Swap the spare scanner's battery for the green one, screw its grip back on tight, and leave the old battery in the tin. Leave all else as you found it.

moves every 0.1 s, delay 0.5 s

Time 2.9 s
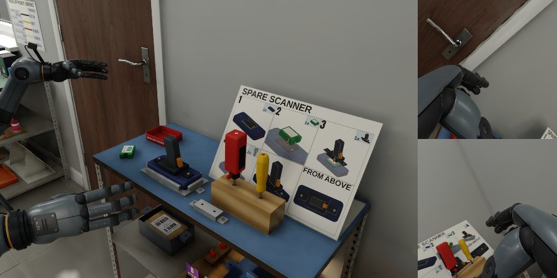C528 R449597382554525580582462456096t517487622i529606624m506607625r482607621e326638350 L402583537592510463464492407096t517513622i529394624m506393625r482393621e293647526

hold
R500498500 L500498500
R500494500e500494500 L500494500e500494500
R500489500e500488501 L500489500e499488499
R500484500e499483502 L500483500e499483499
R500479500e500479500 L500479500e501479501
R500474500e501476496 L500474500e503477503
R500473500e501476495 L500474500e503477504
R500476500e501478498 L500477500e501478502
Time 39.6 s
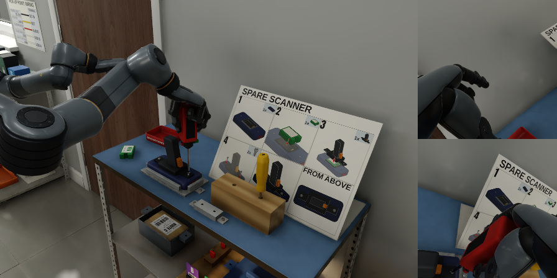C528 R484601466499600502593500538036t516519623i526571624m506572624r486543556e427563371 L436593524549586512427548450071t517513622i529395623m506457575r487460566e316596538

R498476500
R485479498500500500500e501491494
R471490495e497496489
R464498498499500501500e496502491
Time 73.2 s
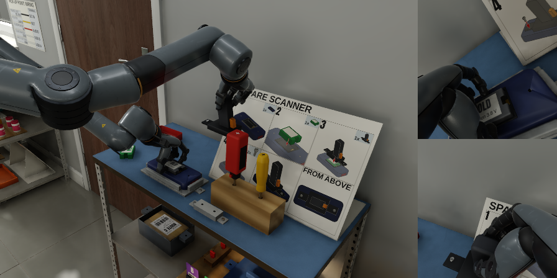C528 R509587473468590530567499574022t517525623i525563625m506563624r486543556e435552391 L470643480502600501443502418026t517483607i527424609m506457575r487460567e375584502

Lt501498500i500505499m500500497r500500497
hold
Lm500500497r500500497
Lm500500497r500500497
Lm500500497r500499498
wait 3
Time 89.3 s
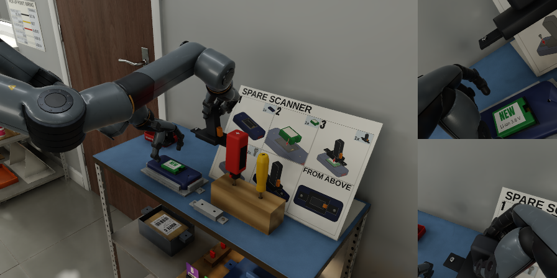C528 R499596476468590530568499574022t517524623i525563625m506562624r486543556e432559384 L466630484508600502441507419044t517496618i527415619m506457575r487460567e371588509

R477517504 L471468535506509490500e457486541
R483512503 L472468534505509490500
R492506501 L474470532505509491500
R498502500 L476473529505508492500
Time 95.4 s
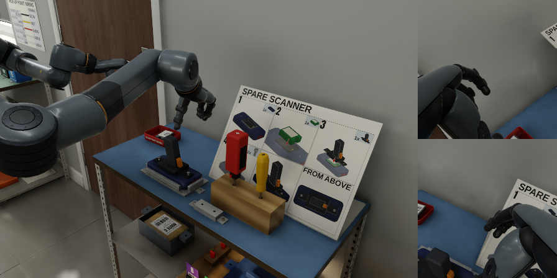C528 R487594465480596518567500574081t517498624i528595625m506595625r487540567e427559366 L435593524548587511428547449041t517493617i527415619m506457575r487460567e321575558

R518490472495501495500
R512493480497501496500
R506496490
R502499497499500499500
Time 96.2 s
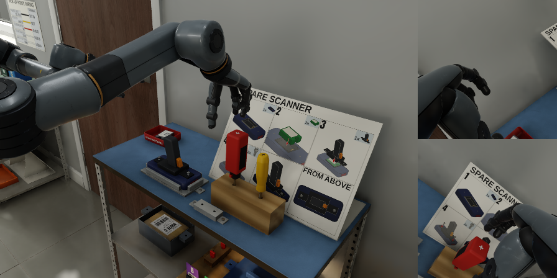C528 R508580436500600500570500572081t517498624i528595625m506595625r487540567e426547358 L435593524548587511428547449041t517493617i527415619m506457575r487460567e321575558

hold
R499500501
hold
hold
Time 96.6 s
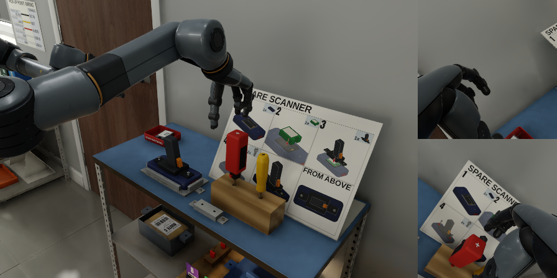C528 R509580435501600500570500572081t517498624i528595625m506595625r487540567e426547358 L435593524548587511428547449041t517493617i527415619m506457575r487460567e321575558

hold
R504507503t500505500i500497500m500495500 Lt500503505i500496506
R508515508 Lt500511506i501489506
R513523512i500497500 Lt500515505i501485505
R515529513t500504500i500497500m500495500 Lt501515500i502486500
R512534511501500500500t500504500i500497500m500495500 Lt501509499i501491499
R506537506t500504500i500497500m500495500 Lt500505499
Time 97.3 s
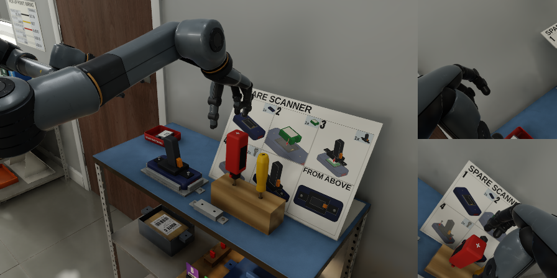C528 R509580435501600500570500572081t517498624i528595625m506595625r487540567e426547358 L435593524548587511428547449041t517493618i527415619m506457575r487460567e321575558

R502537502t500504500i500497500m500495500
R500534500t500504500i500497500m500495500
R500528500t500504500i500496500m500495500e498508502 Lt500501500
R500520500t499504500m500495500
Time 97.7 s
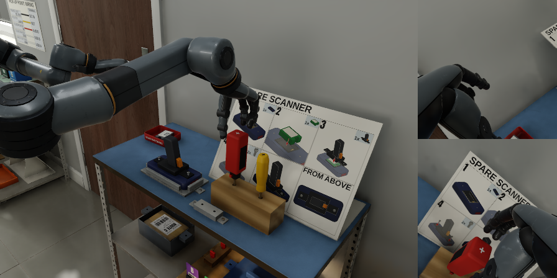C528 R514591440500600500569500572070t517504624i528591625m506589625r487540567e429551365 L435593524548587511428547449066t517509623i529397624m506457575r487460567e321575558

R500510500t499504500i500496500m500495500
R499503500t500504500i500496500m500495500
Rt500504500i500496500m500494500 L503500496497502499500
Rt500504500i500496500m500494500 L507501492494504499500
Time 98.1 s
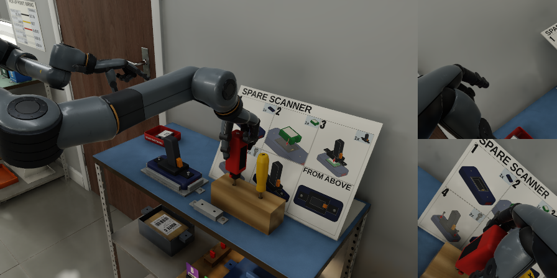C528 R515606441500600500569500572060t517508624i527587625m506583625r487540567e428557368 L435593524548587511428547449070t517512622i529395624m506457575r487460567e321575558

Rt500504500i500495500m500494500 L511502489490505499500
Rt500499500i500495500m500497500 L514502486486506499500
Ri500495500m500500499 L515503484484508499500
Ri499494500 L516502482484508498500e505502498
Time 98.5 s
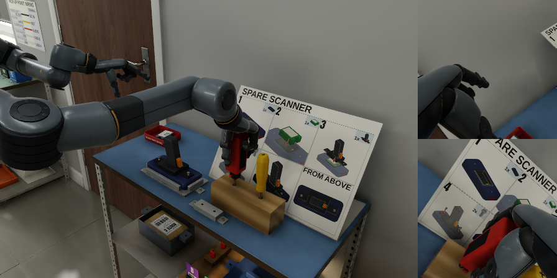C528 R516610442500600500569500572050t517513624i527583625m506577625r487540567e428559369 L436593523549587511428547449071t517513622i529395624m506457575r487460567e321575558

Ri499494500 L516503482484508498500
Ri499494500 L516503483484508498500
Rt500502500i500498500 L517504483483508498500
R500498500t501516498i499493498m500494499r500500498 L517503483483508498500
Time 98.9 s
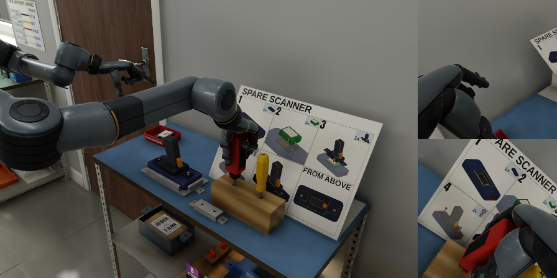C528 R516610442500600501569499572043t517515624i526577625m506573625r487540567e428559369 L441594517550586492424539448071t517513622i529395624m506457575r487460567e322577557

R500490500t502529493i499486496m500487496r500500497 L516503482484509498500
R500479500t503536489i498481494m500483494 L516503482484509498500
R500465500r500500497 L516504482484508499500
R499456500t504535489i498478493m500481493r500500497 L516504483484508499500
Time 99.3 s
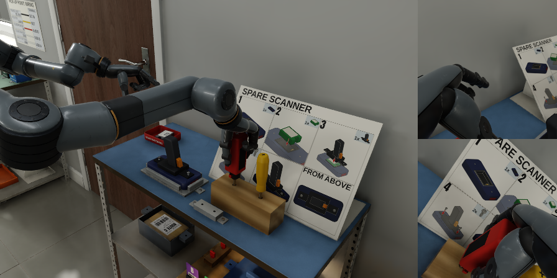C528 R516610442500600501569499572043t517514624i526572625m506573624r487540567e428559369 L448595509549580466419528449071t517513622i529395624m506457575r487460567e325578555

R495452502500502500500i498479494 L516504482483508498500
R489457506501504499500r500500497 L516504482484508498500
R474472513502509497500 L517505482484508498500
R458487519503513496500 L517505482484508498500
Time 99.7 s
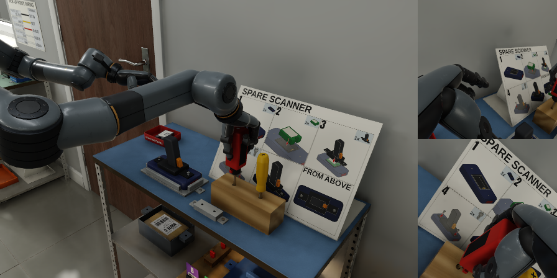C528 R516604441500600500569500572036t516519623i526571625m506572624r487540564e428557368 L455597500545567441413518454071t517513622i529395624m506457575r487460567e329581553

R450495522503515495500r500501497 L516505481484508499500
R450495522503515495500 L516505481484508499500
R453496522503514495500 L516505483485507499500
R458496520503513496500 L515505485486506499500
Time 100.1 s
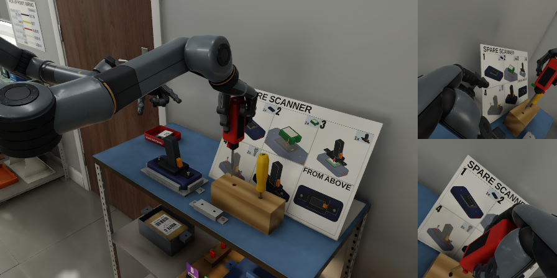C528 R512586443502600501573498568036t516519623i526571625m506571624r487540560e429551365 L462598491537550422408509462071t517513622i529395624m506457575r487460567e337581551

R468497515503510497500r500501499 L512504489489505499500
R477498511502507498500e501505505 L508503492493504500500
R488498506 L503501495497502500500
R496499502500501500500
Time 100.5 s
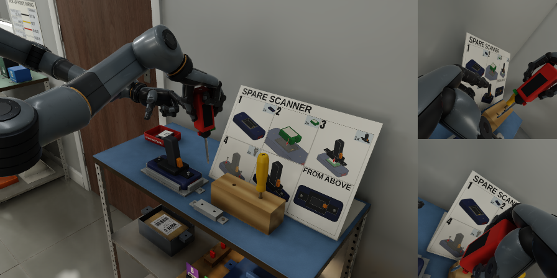C528 R492584453511599505585488551036t516519623i526571625m506571624r487541557e424554358 L469599482528528408404503472071t517513622i529395624m506457575r487460567e349574551

R499499500 L499500500
hold
hold
hold
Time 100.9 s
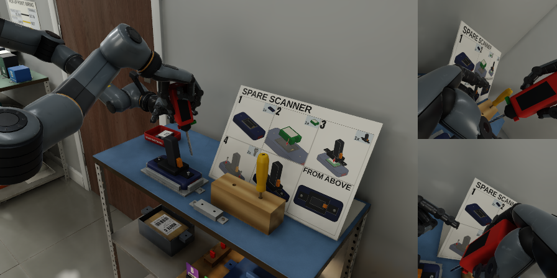C528 R480583459516598507591482538036t516519623i526571625m506571624r487542556e423559359 L474600478521514403402500479071t517513622i529395624m506457575r487460567e362565549

hold
hold
hold
hold
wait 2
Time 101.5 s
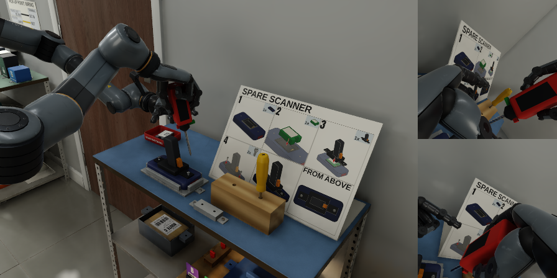C528 R480583459516598507591482538036t516519623i526571625m506571624r486542556e423559360 L474600478521514403402500478071t517513622i529395624m506457575r487460567e362565549

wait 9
L503500492
L506501483
L508501475500499500500
L509502471
Rt506536489r500501500 L505501475
L499500481
L493500488
L489499492
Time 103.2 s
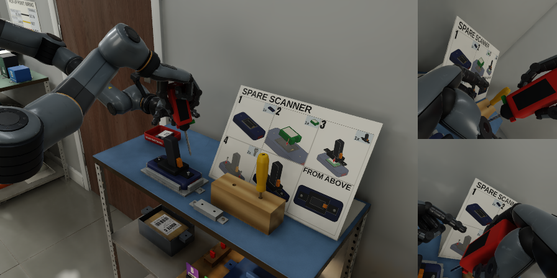C528 R479583459516598507591482538036t516519623i526571625m506571624r486542556e423559360 L476601473521514403402500478071t517513622i529395624m506457575r487460567e364567547

L488500495
L489499495
L493499496i499504501
L499500499i500503501
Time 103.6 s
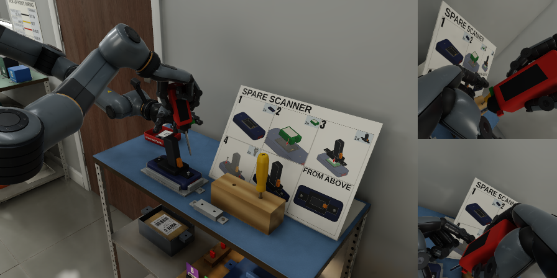C528 R480583459516598507591482538036t518519624i526571625m506570624r486543556e423559360 L477601463522514403402500478071t517513622i529395624m506457575r487460567e365575540

L508500503
Rt503536488m500483494 L515500510i499504502
L510499523i500502501
L498500535501499500500i500500501
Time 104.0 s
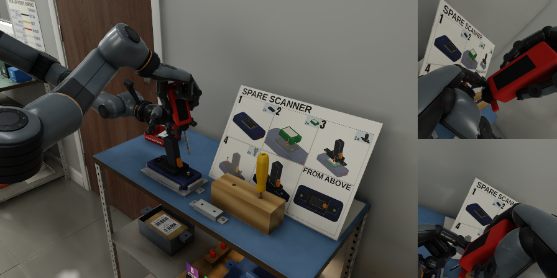C528 R479583459516598507591483538036t518518624i526570625m506570624r486543556e423559360 L473601461522514404403500477072t517513622i529392623m506457575r487460567e359580539

L486498541504498500500i500499500
R498499502 L479496539508496501500
R501505505498500503500 L479494530512494501500
R505512509497500506500 L481494521515493501500
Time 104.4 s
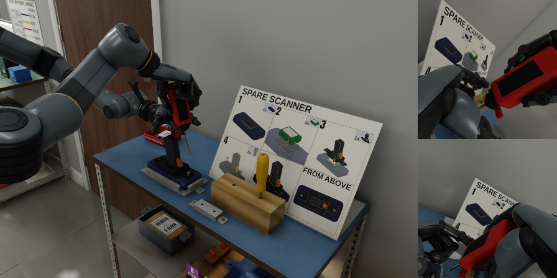C528 R480583459516598507591482538036t518518624i526571625m506570624r486543556e423559360 L477601464522514403402500478071t517513622i529395624m506457575r487460567e363577540

R509519513496500508500 L483494518516493501500
R511522516496500508500 L484495519516492501500
R509519515497500507500 L484495519516492501500e475514497
R505514511497500505500 L483494518516492501500
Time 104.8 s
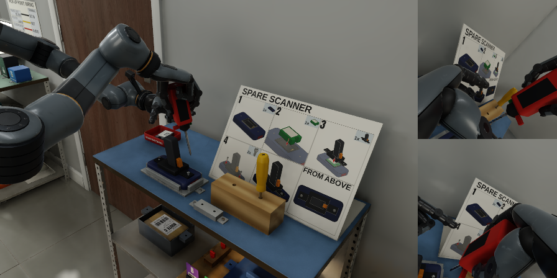C528 R480584459516599507591483538036t517519624i526571625m506571624r486543556e423559360 L471601480527522406404501473070t517513622i529395624m506457575r487460567e357571550

R502506505 L482494517515492501500
R500501501500500501500 L482494516515492502500
L483495516516493502500
R500498499 L483495516516493502500
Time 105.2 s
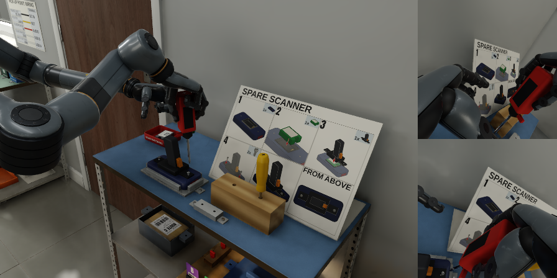C528 R483592465504600501592496538036t517519624i526571625m506571624r486543556e427560369 L464600489536544418407507463071t517513622i529395624m506457575r487460567e340583548

L484496517516493501500
L484496517516492501500
L483496516515492502500
L483496516515492502500e492493506
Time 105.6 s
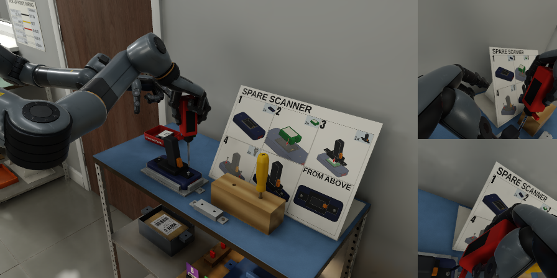C528 R484595467500600499592500538036t517519624i526571625m506571624r486543556e428561373 L457598498544563435412515455071t517513622i529395624m506457575r487460567e331586548

L484496516516493502500
L484497516516493502500
L483497516516492502500
L483497516516492501500
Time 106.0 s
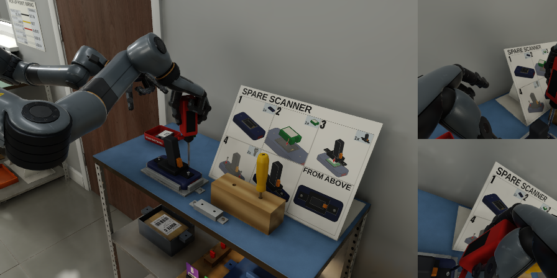C528 R484595467500600499592500538036t517519624i526571625m506571624r486543556e428561373 L450596506549576458417525450071t517513622i529395624m506457575r487460567e326585550

L485496515515493501500
L486497514514494502500
Rt502536489m500482493 L490498511510495502500
L493499508507496501500
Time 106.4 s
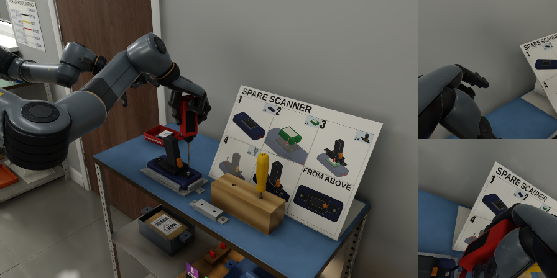C528 R484595467500600499592500538036t517519624i526571625m506571624r486543556e428561373 L443595515550585482422535448071t517513622i529395624m506457575r487460567e322583552

L496499503504498500500
hold
hold
L500500500
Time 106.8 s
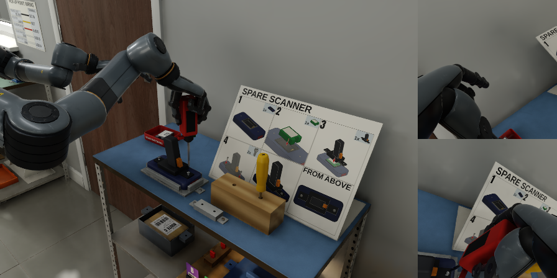C528 R484595467500600499592500538036t517519624i526571625m506571624r486543556e428561373 L437593522549587506427545449071t517513622i529395624m506457575r487460567e320582553

hold
hold
hold
Rt505536488
hold
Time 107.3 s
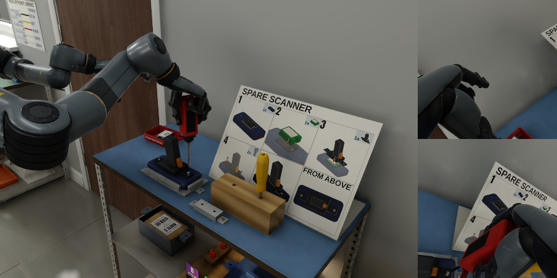C528 R484595467500600499592500538036t516519624i526570625m506571624r486543556e428561373 L435593524549586512428547449071t517513622i529395624m506457575r487460567e319581553

hold
hold
hold
hold
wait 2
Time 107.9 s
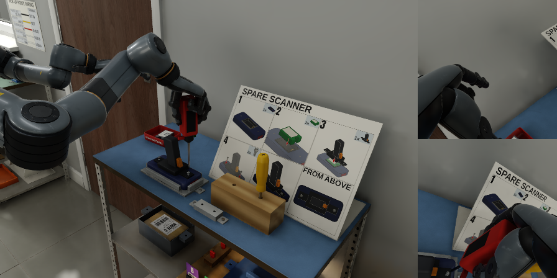C528 R484595467500600499592500538036t516519624i526570625m506571624r486543556e428561373 L436593524549586511428547449071t517513622i529395624m506457575r487460567e319581553

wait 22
R498500500
R497501499
R497504499
R499507500
R499509500
R500508500
R500507500
R499507500
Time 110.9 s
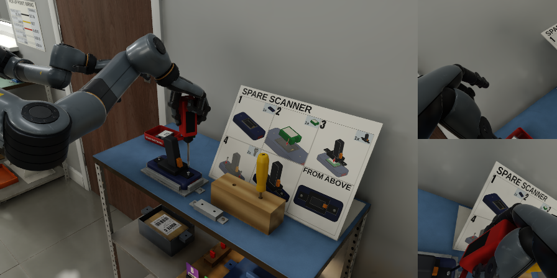C528 R484596467500600499592500538036t516519624i526571625m506571624r486543556e428562373 L436593524549586511428547449071t517513622i529395624m506457575r487460567e319581553

R499509499
R500510499
R500511499
hold
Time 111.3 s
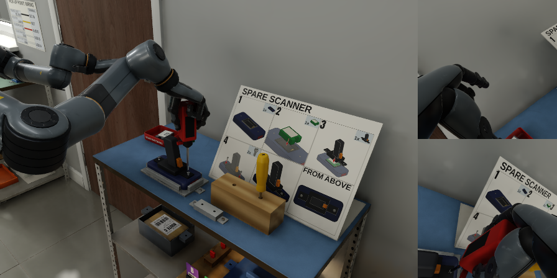C528 R484600467500600499592500539036t516519624i526571625m506571624r486543556e427563373 L436593524549586511428547449071t517513622i529395624m506457575r487460567e319581553

hold
hold
R500511499
R500512499
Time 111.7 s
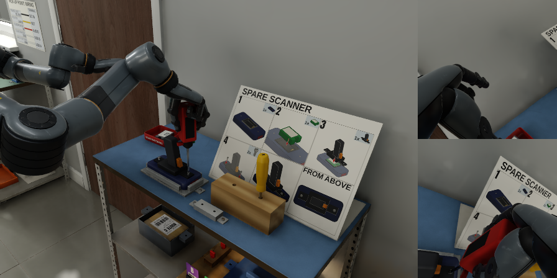C528 R484600467501600500592499539036t516518623i526570625m506571624r486543556e427564373 L435593524549586511428548449071t517513622i529395624m506457575r487460567e319581553

hold
R500512499499501501500
hold
hold
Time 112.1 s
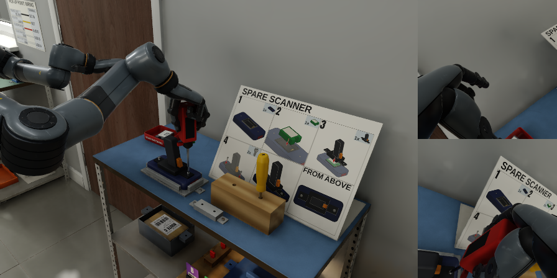C528 R484600467501600500592499539036t516518623i526570625m506570624r486543556e427564373 L435593524549586511428548449071t517513622i529395624m506457575r487460567e319581553

R500512499
hold
R499512499
hold
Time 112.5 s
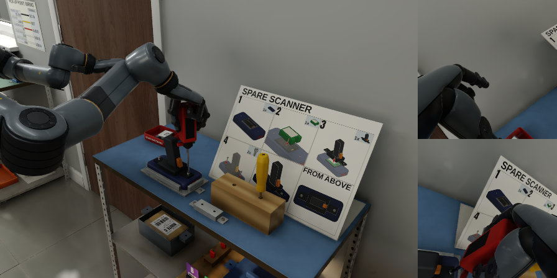C528 R484600467501600500592499538036t516518623i526570625m506570624r486543556e427564373 L435593524549586511428548449071t517513622i529395624m506457575r487460567e319581553

Rt506536488i499481494m500482492
R500512499
hold
hold
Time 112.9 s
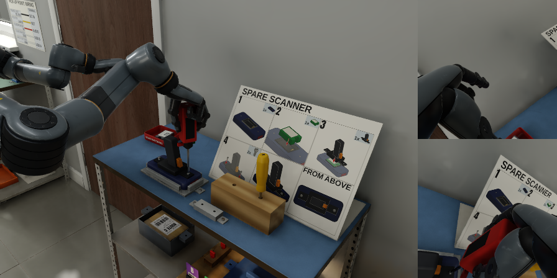C528 R484601467501600499593499538036t516518623i526570625m506570624r486543556e427564373 L435593524549586511428548449071t517513622i529395624m506457575r487460567e319581553

R499512499
R499512499500501501500
hold
hold
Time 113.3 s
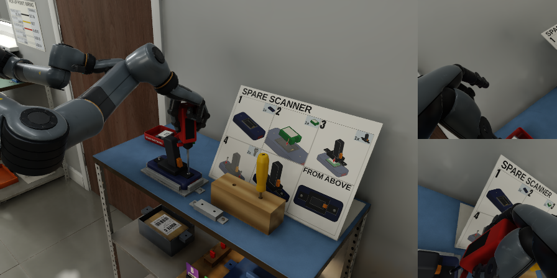C528 R484601467501600499593499538036t517518623i526570625m506570624r486543556e427564373 L435593524549586511428548449071t517513622i529395624m506457575r487460567e319581553

hold
hold
hold
R500511499499501501500
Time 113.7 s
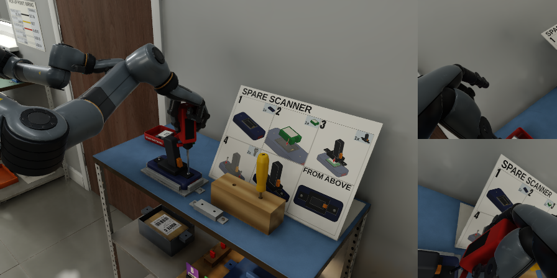C528 R484601467501600500593499537036t517518623i526570625m506570624r486543556e427564373 L435593524549586511428548449071t517513622i529395624m506457575r487460567e319581553

hold
hold
R502500500500500500500t512536489i499483495m500480492
hold
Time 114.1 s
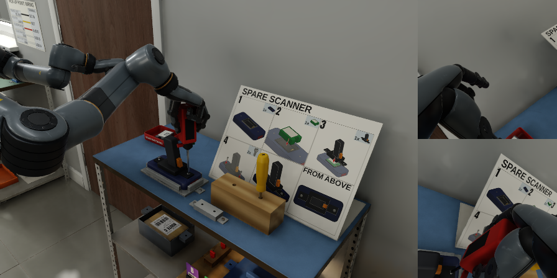C528 R484601467501600500593499537036t516518623i526570625m506571624r486543556e427564373 L435593524549586511428548449071t517513622i529395624m506457575r487460567e319581553

hold
hold
hold
Rt513536489
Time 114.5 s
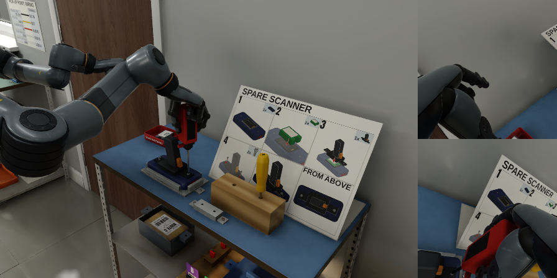C528 R484601467501600501592499539036t512519623i526569624m506572624r486543556e427564373 L435593524549586511428548449071t517513622i529395624m506457575r487460567e319581553

hold
hold
R500501500
hold
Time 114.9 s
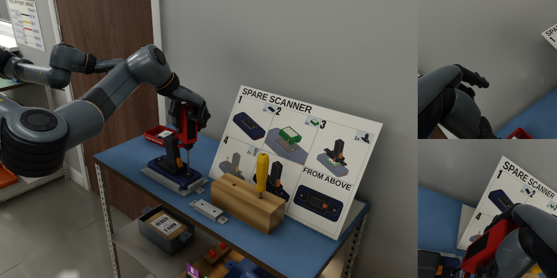C528 R484601467500600501592500540036t513518623i526569624m506572624r486543557e427564373 L435593524549586511428547449071t517513622i529395624m506457575r487460567e319581553

hold
hold
Rt514537488
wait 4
R500500500500496500500
R500500500500489500500
R500500501500486499500
R499500501501486499500
R499500501501492500500
